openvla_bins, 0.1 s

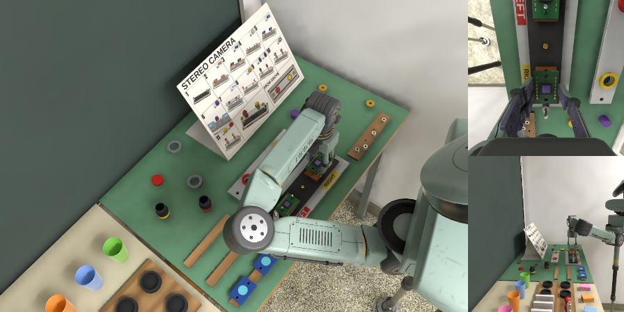R 244 13 1281, 11 53 84, -76 -50 42, 43. Base. Camera 2007, -11 -53 -84

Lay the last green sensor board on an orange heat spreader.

128 129 130 128 128 128 75 128 128 128
